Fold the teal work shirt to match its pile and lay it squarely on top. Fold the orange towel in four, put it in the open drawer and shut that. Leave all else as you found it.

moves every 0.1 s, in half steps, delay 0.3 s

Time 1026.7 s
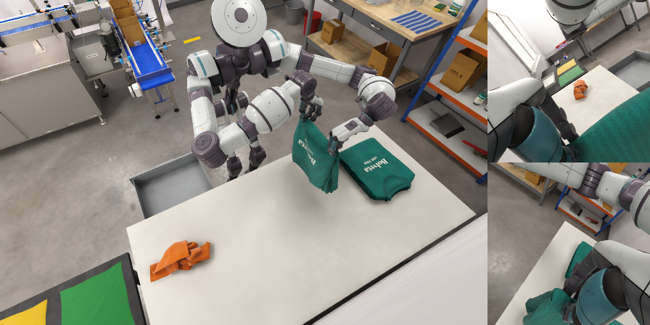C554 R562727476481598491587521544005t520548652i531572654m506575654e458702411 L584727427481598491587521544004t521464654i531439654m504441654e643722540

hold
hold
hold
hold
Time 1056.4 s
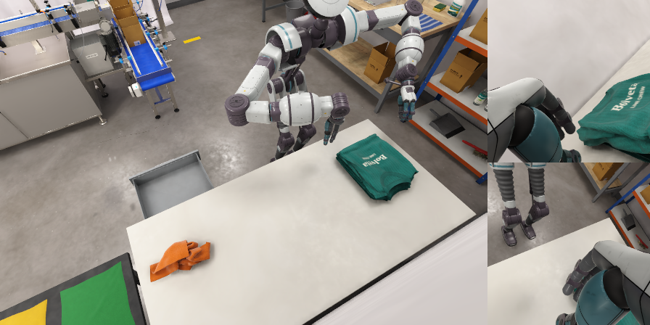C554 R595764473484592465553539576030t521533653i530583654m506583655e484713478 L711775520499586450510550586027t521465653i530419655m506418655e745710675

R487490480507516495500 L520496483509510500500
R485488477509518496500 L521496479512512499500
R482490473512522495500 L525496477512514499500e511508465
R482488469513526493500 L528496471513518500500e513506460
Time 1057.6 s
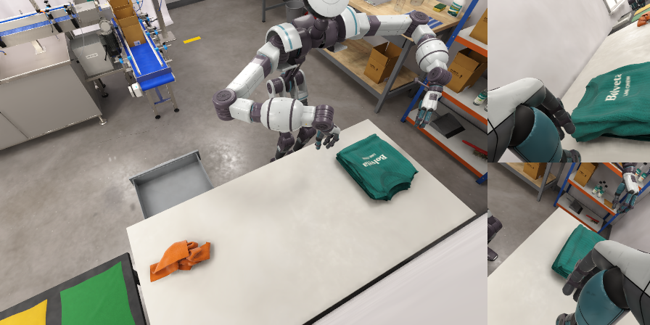C554 R585756458485598491587518546030t521533653i530583654m506583655e469711487 L726773505489595472539530587027t521465653i530419655m506418655e750717654

R481486475500536491500 L523502458509522496500
R480488477500536491500 L521504459510520494500
R480488477500536491500 L521504457510520494500
R482488478502534492500 L520502456508520493500
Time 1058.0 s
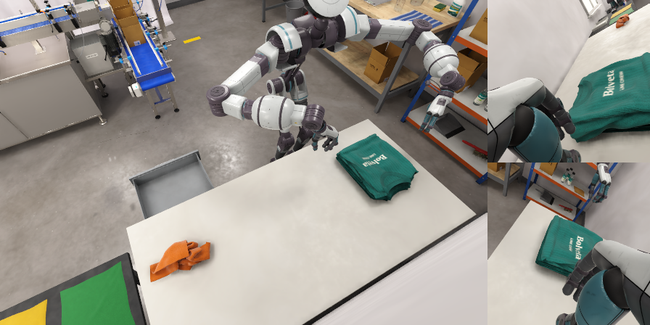C554 R581753452489599495598511519030t521533653i530583654m506583655e460709494 L731773496489597480555523580027t521465653i530419655m506418655e751723637

R482490478502534492500 L518504455508520493500
R485490481500534491500 L515504456508520493500e492502418
R484490483499532493500 L514506458507520495500e490498421
R487492487499528493500 L512504463506516496500
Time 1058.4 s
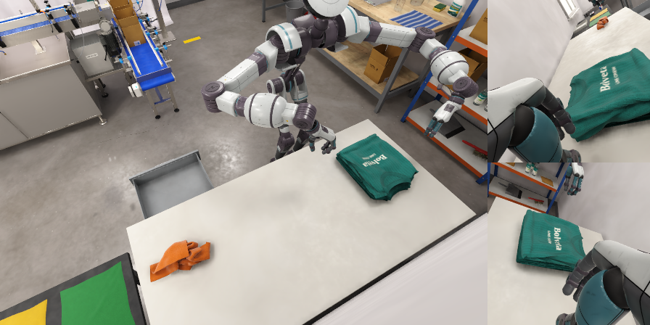C554 R578751448493600498600507497030t521533653i530583654m506583655e456708498 L735774489490599486565517574027t521465653i530419655m506418655e751725625

R490494488501522494500 L507506472506512496500
R493496492500514496500 L505504480504508496500
hold
hold
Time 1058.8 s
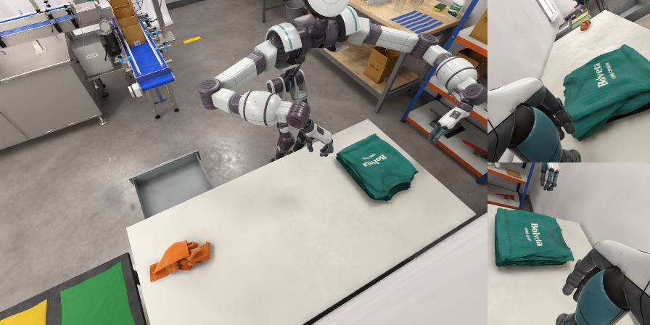C554 R575749445498600500597501475030t521533653i530583654m506583655e451707502 L738775481492599493575511565027t521465653i530419655m506418655e749726609

hold
hold
R519502507 L501502498499500502500t500502500i500498500m500499500
R540506513 L504504497496500503500t500505500i500495500m500495500
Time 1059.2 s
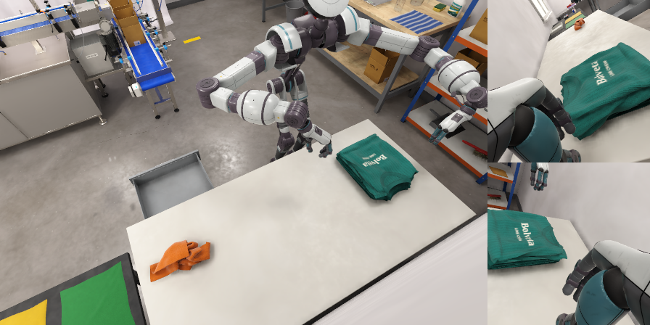C554 R574748444501600500595500469030t521533653i530583654m506583655e450707504 L739776479493600495578509562027t521465653i530419655m506418655e748726604

R564508519 L504506496496500503500t500508500i500492500m500492500
R579510521e546504456 L506508496496498504500t500507500i500493500m500493500
R592514526e560504447 L504508496496498504500
R599516525500502500500e569508443 L506510496495498506500m500498500
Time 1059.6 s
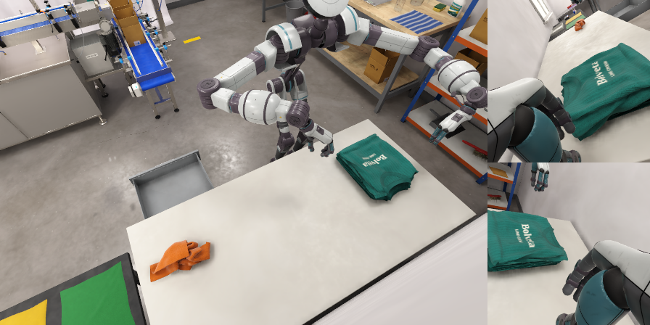C554 R579749446500600500595500469030t521533653i530583654m506583655e454708500 L739776478492599493578510562032t521468653i530416655m506416655e748727605

R604520525e573514443 L504512496495498506500
R603520522e576514446 L503512495495498506500
R601524521e580514448 L503514495496498504500
R600524519 L503516495495498506500
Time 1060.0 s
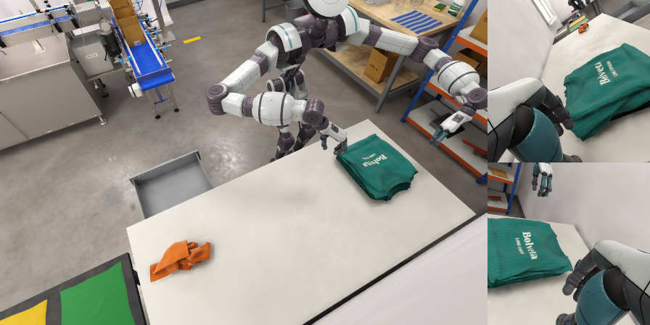C554 R596751450500600500595500468030t521533653i530583654m506583655e463709491 L740778477489599491577514563043t521474653i530410655m506410655e748728605

R601526517 L503516495495498506500
R602524515 L503510495495498506500
R599528511 L500516496495498506500
R598530511e590516467 L501518494495498506500
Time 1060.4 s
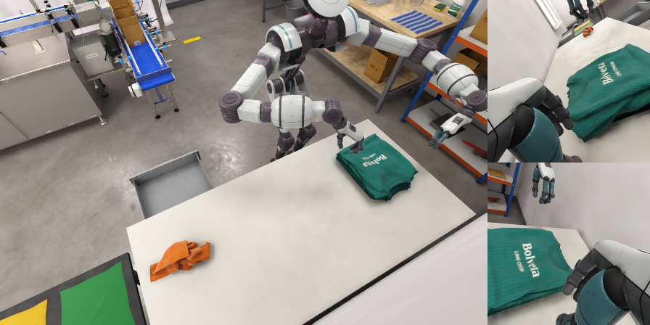C554 R616756454500600501595501468030t521533653i530583654m506583655e479712480 L740781476485598487575519563044t521474653i530410655m506410655e747731605

R598530506e593512470 L502516492496500504500
R596528505498500499500e591512474 L501516494496498504500
R594532504e591518478 L500520496495498506500
R595532503e591518483 L503518495495498506500
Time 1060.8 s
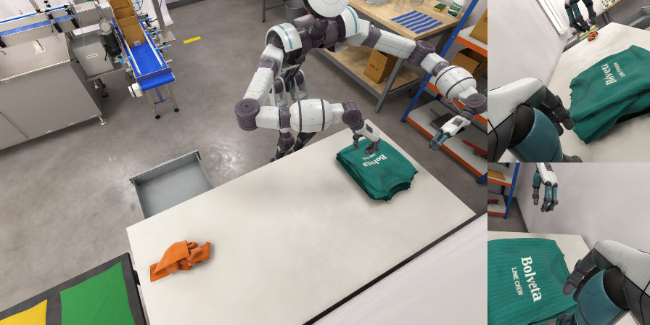C554 R637762457500600501595501468030t521533653i530583654m506583655e498717472 L740783475481597483573525563044t521474653i530410655m506410655e746734605

R595532498498500499500 L501516494491500509500
R593536497 L498522495490500511500
R592540494 L501524494489500513500
R593540493 L500522491489500513500
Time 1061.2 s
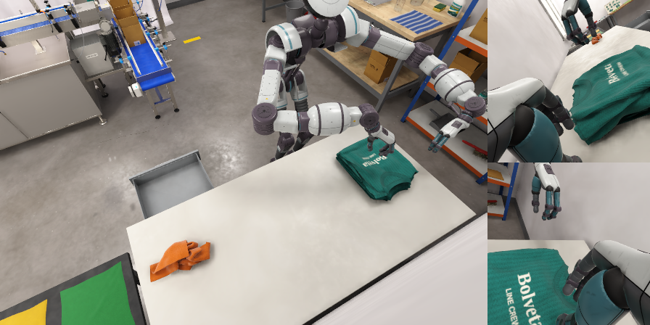C554 R659768458499600501595501468030t521533653i530583654m506583655e521720467 L741787473477595479571531563044t521474653i530410655m506410655e745738605

R593544488e591518501 L497524492489500513500
R592546486 L496526491489500513500
R591548483 L496526491489500513500e488526492
R589548482 L496526491487500512500e487526491
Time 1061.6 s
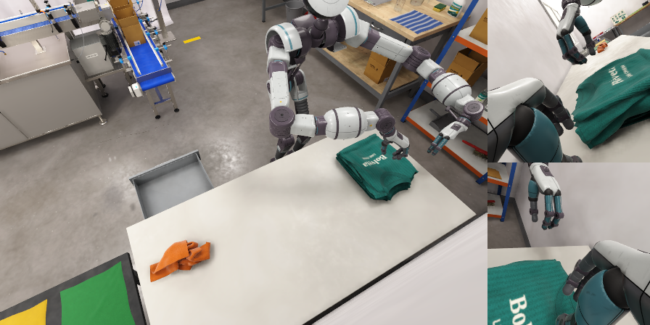C554 R675775457499600501595501468030t521533653i530583654m506583655e536724466 L740791472470591473569540560044t521474653i530410655m506410655e743742604

R583546481 L496526491487500512500e485528490
R574544481 L495526493490500511500
R558536482 L497520492493498510500
R544526484 L496514494495500506500
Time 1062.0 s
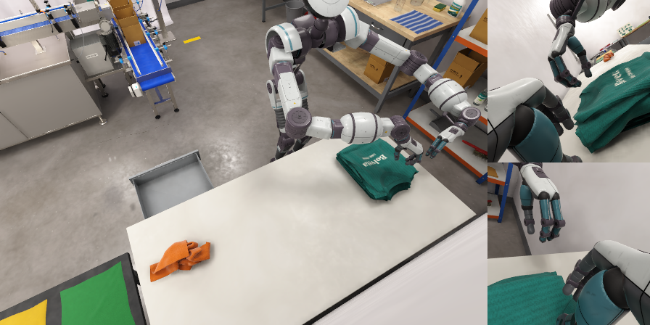C554 R694785454499600501595501468030t521533653i530583654m506583655e555728468 L739795470462586466565551557044t521474653i530410655m506410655e741748603

R523514489 L497508496496500503500
hold
hold
L499498502
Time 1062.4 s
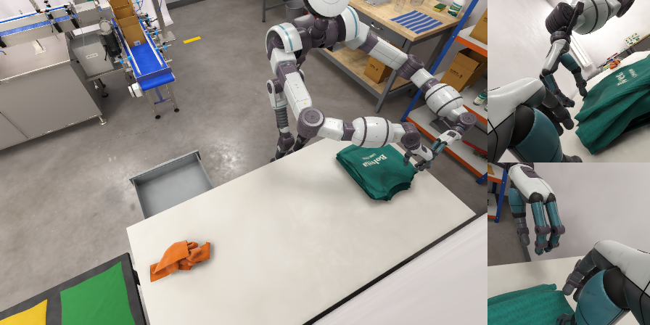C554 R707792450499600501595501468030t521533653i530583654m506583655e569732472 L738800468456581461561558554044t521474653i530410655m506410655e738753600

R500502500
R496510503
R494520508
R490524511
